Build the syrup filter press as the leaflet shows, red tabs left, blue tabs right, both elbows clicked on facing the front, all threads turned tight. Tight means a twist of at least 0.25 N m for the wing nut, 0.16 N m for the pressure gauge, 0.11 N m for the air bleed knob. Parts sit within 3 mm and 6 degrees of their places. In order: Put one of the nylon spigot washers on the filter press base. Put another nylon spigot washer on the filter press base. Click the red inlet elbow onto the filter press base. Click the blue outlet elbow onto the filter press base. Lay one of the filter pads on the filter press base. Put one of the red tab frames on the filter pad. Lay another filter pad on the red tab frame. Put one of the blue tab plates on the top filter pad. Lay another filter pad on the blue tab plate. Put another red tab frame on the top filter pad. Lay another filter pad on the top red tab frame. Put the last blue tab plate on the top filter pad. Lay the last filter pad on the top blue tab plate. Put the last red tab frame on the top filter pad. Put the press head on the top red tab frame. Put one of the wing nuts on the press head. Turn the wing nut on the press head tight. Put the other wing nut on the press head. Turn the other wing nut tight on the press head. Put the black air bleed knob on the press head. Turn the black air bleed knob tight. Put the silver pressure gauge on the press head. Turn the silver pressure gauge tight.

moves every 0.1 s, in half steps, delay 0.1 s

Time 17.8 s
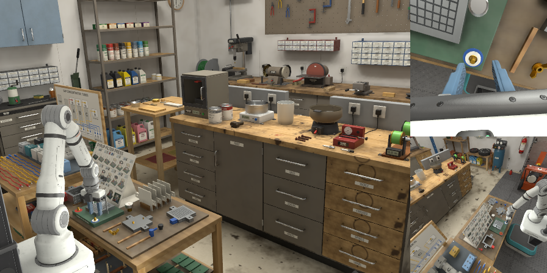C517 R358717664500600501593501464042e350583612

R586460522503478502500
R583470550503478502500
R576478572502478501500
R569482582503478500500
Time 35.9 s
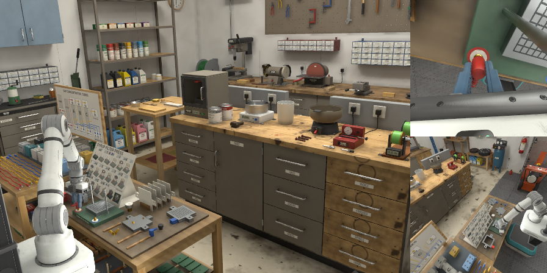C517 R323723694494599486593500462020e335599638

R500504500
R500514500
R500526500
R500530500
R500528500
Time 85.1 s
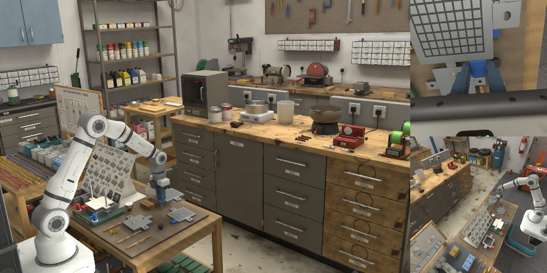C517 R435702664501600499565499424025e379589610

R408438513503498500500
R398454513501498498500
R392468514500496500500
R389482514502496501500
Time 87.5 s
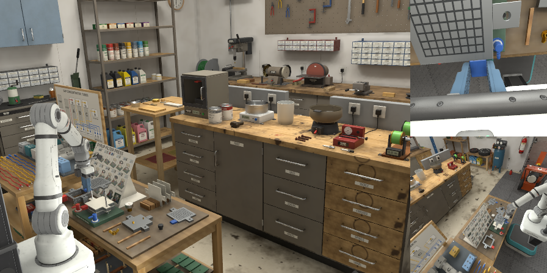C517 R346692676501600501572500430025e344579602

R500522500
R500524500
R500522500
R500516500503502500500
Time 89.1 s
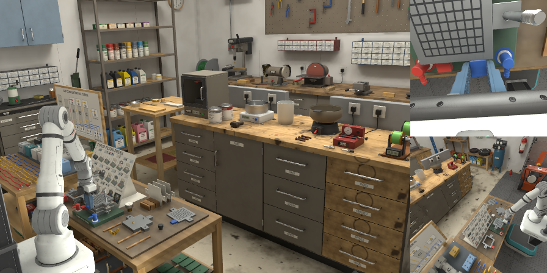C517 R346716676501600501571500430025e345585617

R500510500
hold
hold
R500500500
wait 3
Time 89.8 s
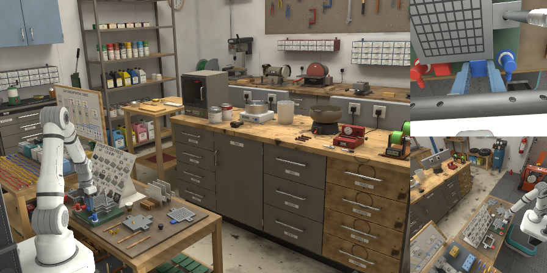C517 R346718676500600501571501430025e345586619

R500502500500500500512
hold
hold
hold
hold
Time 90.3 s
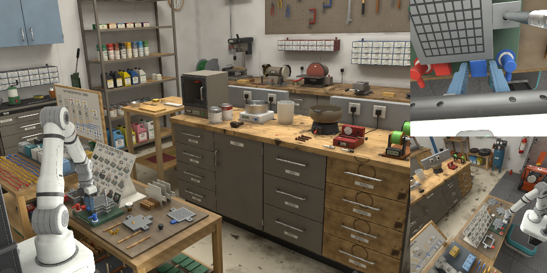C517 R346718676500600501571501430037e345586619

hold
R500494500
R500472500500498500500
R507450498500492500500
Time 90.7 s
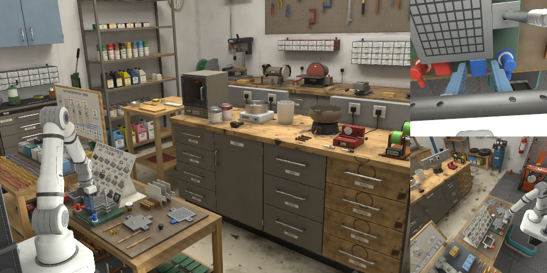C517 R346715676500600501571501430037e345585617

R522436494498478499500
R546432489498462499500
R572434484500450500500
R591440486500442500500
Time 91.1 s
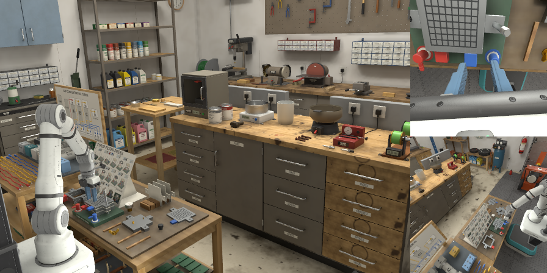C517 R355701674501600501586500449037e347580606

R600450493498440499500
R604462508498438499500
R608480526498438499500
R606496542498440499500
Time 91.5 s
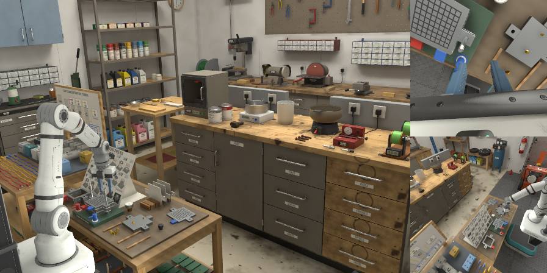C517 R376692675500600501600500491037e353580603

R602510557498440499500
R598516563500438500500
R594522568500438500500
R593524570500440500500
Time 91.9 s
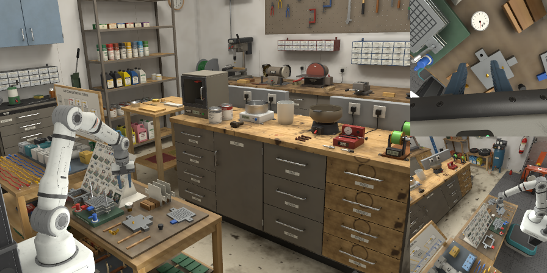C517 R397694687500600500594500534037e364587616

R593526570500440500500
R588524563500444500500
R570520553501454498500
R550514537501470498500
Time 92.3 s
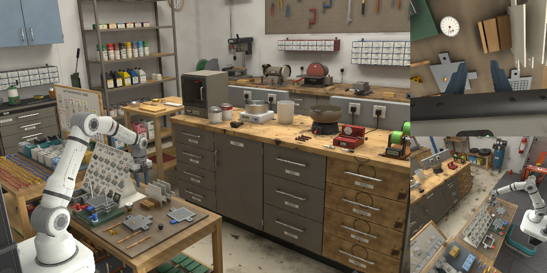C517 R415699700500600499574501567037e375597628

R524508518501486498500
hold
hold
hold
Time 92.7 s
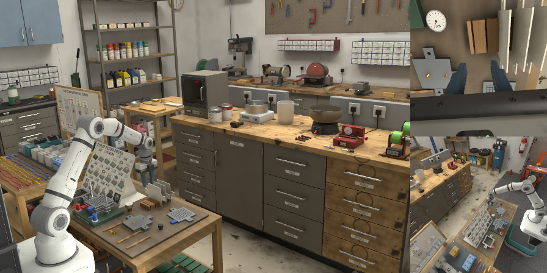C517 R418699702500600500570500572037e377600630

hold
R509504522500500500481
R519508544
R526518562
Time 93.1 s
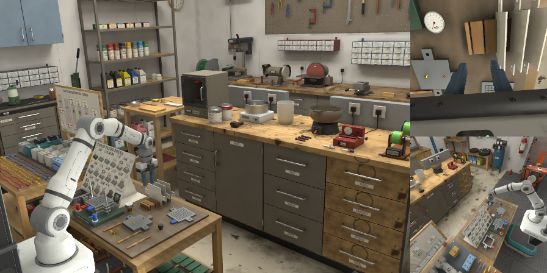C517 R420700706500600500570500572037e378603633

R526526562
R518536543
R508548519
R502546504
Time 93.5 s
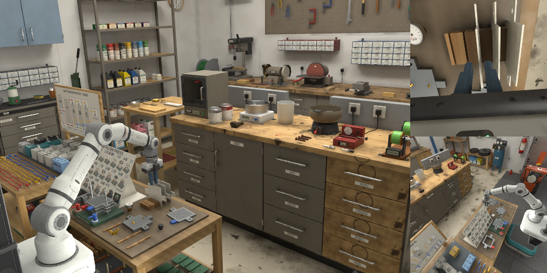C517 R424707715500600499570500572018e382612641

R500536500
R500520500
hold
hold
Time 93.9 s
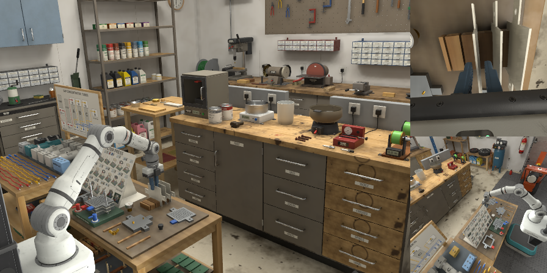C517 R424711715500600500570500572018e383614642

R500502500
hold
R500502500500498500482
hold
hold
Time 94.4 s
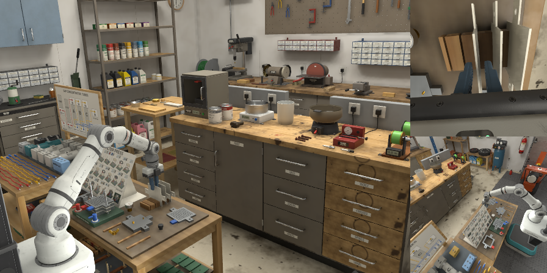C517 R424711715500600500570500572018e383614642

hold
hold
hold
R500492500503500500500
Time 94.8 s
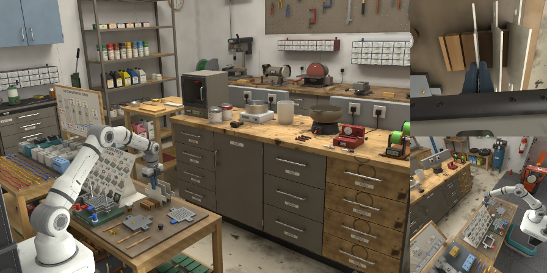C517 R424711715500600500569500572002e383614642

R500474500504500498500
R502456501507500498500
R503450502508500496500
R502448504508500493500
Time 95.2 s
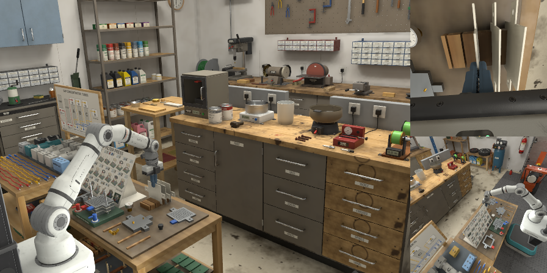C517 R423705715500600502570498572002e381610639

R502448504509500492500
R500450500505504494500
R503450500503508492500
R497452490496514485500
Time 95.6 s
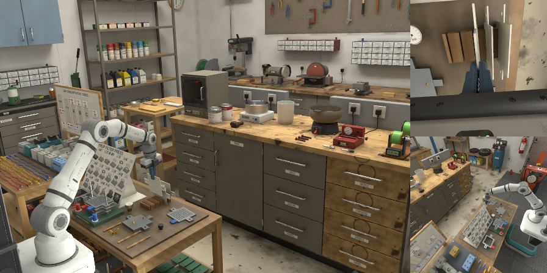C517 R424695716505600507570492571002e379605636

R486450472490522477500
R470462447483530470500
R457484428475536464500
R445502416472536457500
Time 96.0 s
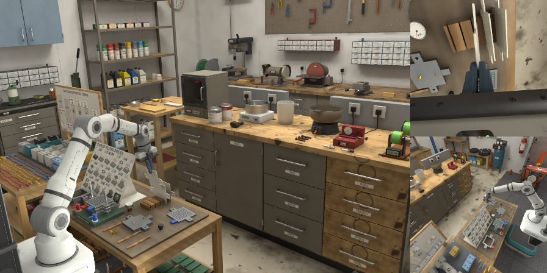C517 R421686710520598499578485560002e372599632

R438510419473532450500
R431508428480522443500
R425506444488512436500
R422504457498504436500
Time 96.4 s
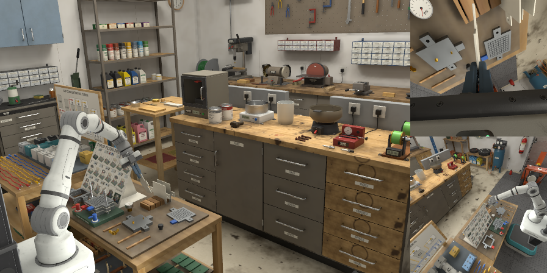C517 R407686693554580475580461546002e355593630

R420504470505494436500
R422504481513486440500
R420504490520478443500
R424504495527470450500
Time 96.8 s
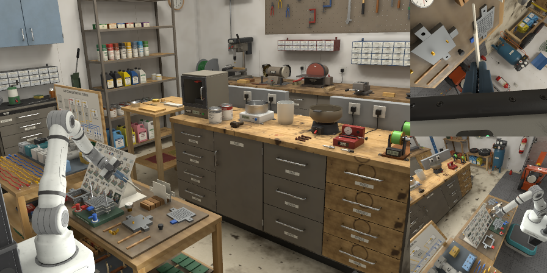C517 R392686688582554480556432547002e344593631

R424504498530464457500
R423502500532460464500
R422504501536456469500
R422506501538452479500
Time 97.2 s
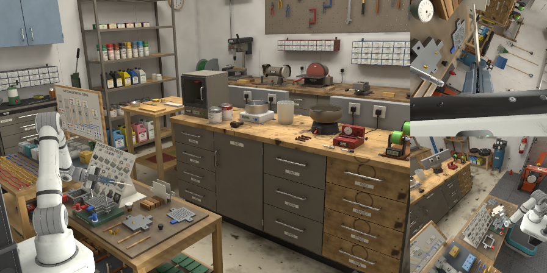C517 R376687688596525510519410539002e331595632

R423506502538450486500
R420506503536448495500
R419508502536446502500
R427514500530452507500
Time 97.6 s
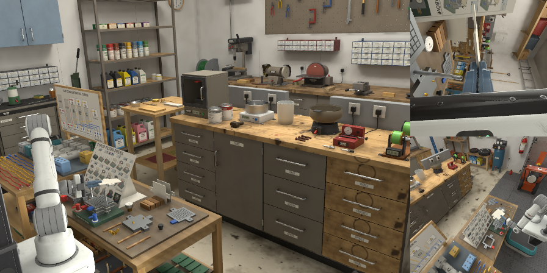C517 R357688688585505553498401513002e317598631

R444524501520462507500
R466526502509476504500
R486516499503490502500
hold
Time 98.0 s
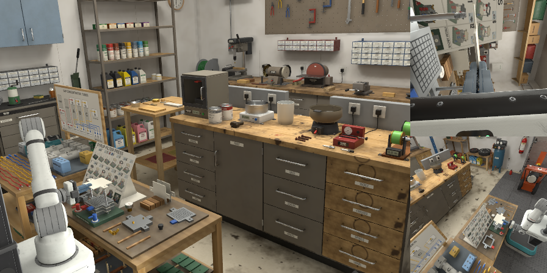C517 R347691688570500571500400500002e313601633

hold
hold
R501506498
R502508497500498500500
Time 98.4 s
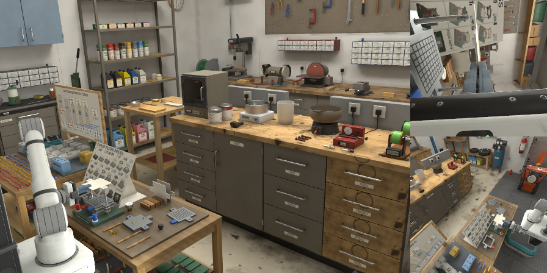C517 R346692688570500572501400500002e312601633

R501516498
R501522498
R500526500
R500526500
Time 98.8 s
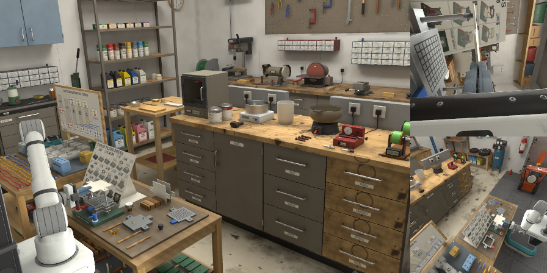C517 R347695688569500572501400500002e312603635

R500522500
R500518500
hold
R500508500
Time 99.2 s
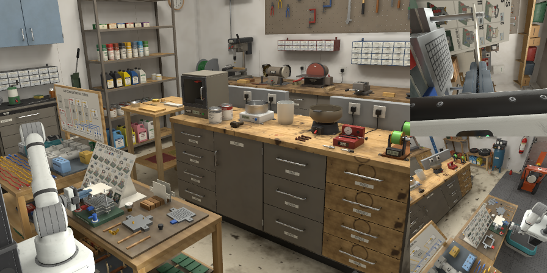C517 R347698688569499572500400499002e310607639

hold
hold
R500502500
R499498502
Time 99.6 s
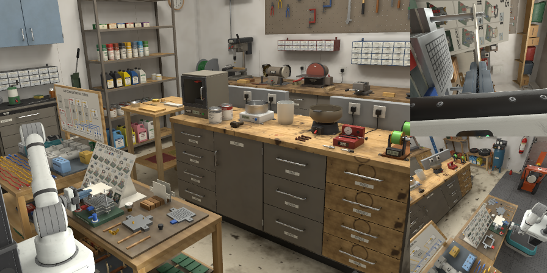C517 R347698688569499572500400498002e309608639

R499502502
R500506500
R500508500
hold
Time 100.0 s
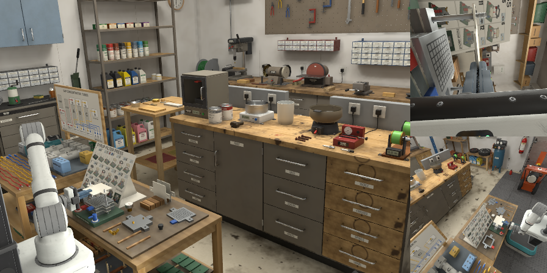C517 R346699688569500572501400500002e310607639

hold
hold
R500524500498500503500
R500546500492500507500
R500554500486500512500
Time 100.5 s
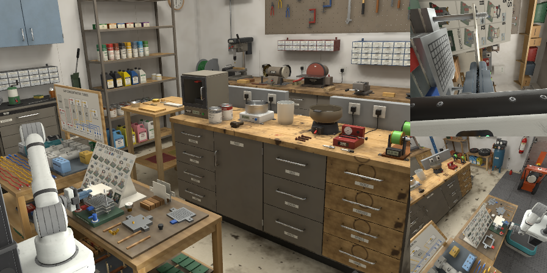C517 R346700688569501572501400501002e309608640

R500546500482500517500
R501534498482500517500
R500522500488500513500
hold
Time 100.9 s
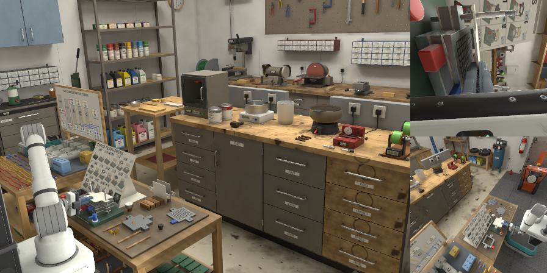C517 R346710688568517571512402512002e310608640

hold
R500504500498500499500
hold
hold
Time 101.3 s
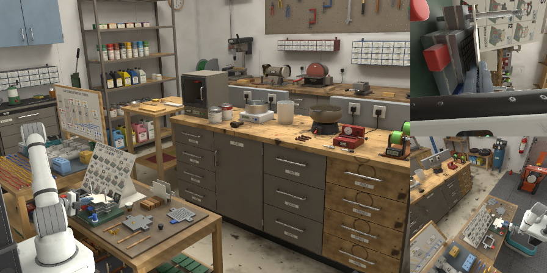C517 R346711688568520571514402514002e310608640

R500502500500500500511
hold
hold
hold
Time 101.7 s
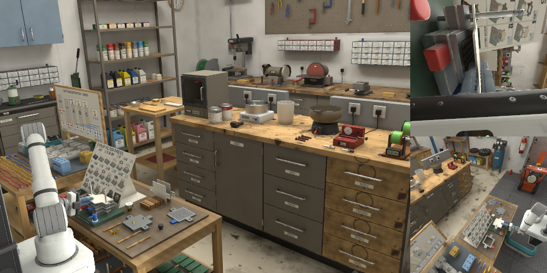C517 R346711688568520571514402514013e310608640

R498500496
R485496484497496500500
R468492473496492499500
R452490484502506504500
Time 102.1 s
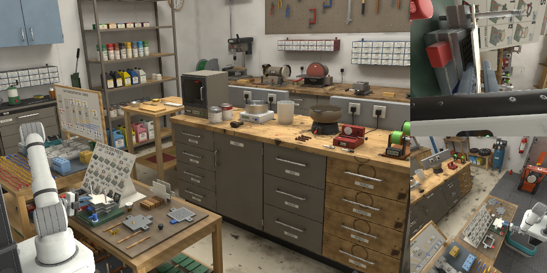C517 R343710685566521572513402516013e308606637

R448492506508524513500
R447496530512540524500
R454498545514548531500
R454502551512550537500
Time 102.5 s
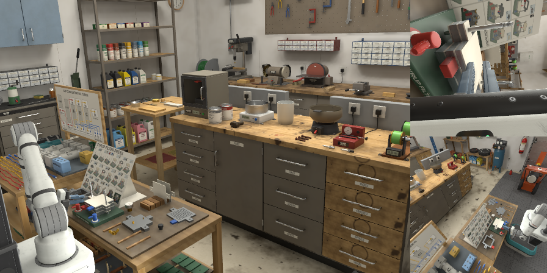C517 R333708690578526556530405503013e303605633

R457504550512548541500
R457504548510546543500
R455506546508544546500
R451506548507542548500
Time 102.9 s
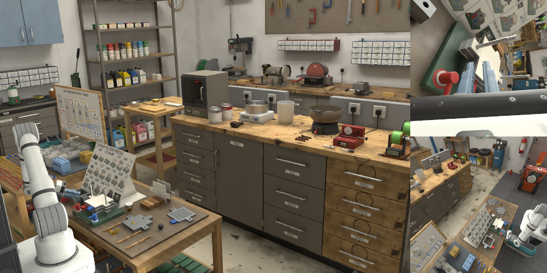C517 R325708699583545534552416484013e304606635

R451506548507540550500
R450506550506538552500
R447506550505536554500
R444504551504534555500
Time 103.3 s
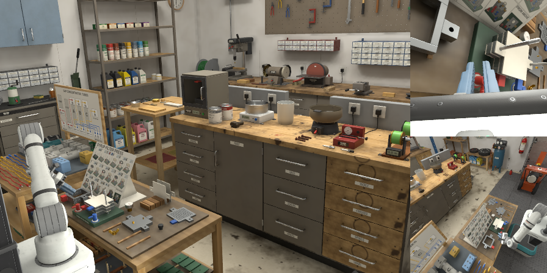C517 R313709711565575513573444460013e309608639

R443504552502532557500
R441502556502530557500
R438502559504530558500
R437502560504528558500
